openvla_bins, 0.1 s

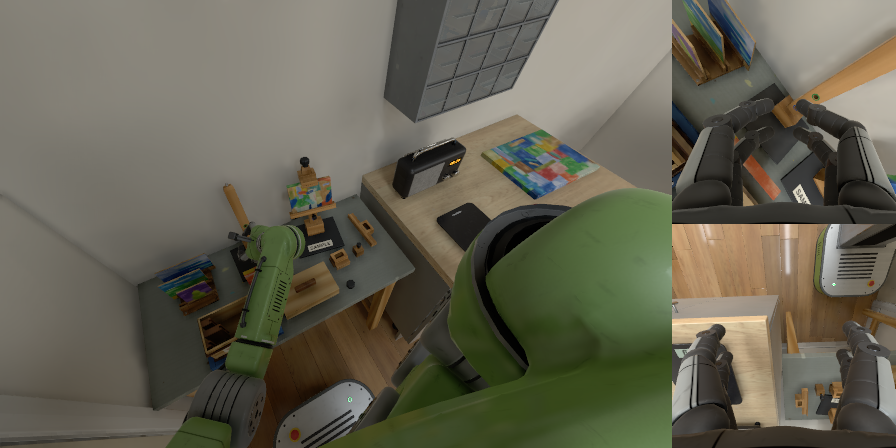R 352 164 687, 0 59 81, -88 38 -28, 126, tips 18 -74 147, 18 74 147, -18 74 147, -18 -74 147. L -258 57 814, -56 6 82, 21 -96 21, 23, tips 18 20 146, 18 -19 146, -18 -19 146, -18 19 146. Base. Camera 863, 0 -59 -81

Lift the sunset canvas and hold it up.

128 128 128 128 128 128 255 128 128 128 128 128 128 128 128 128 128 128 128 128 134 125 123 135 106 56 128 128 128 128 128 128 128 128 128 128 128 128 128 128 128
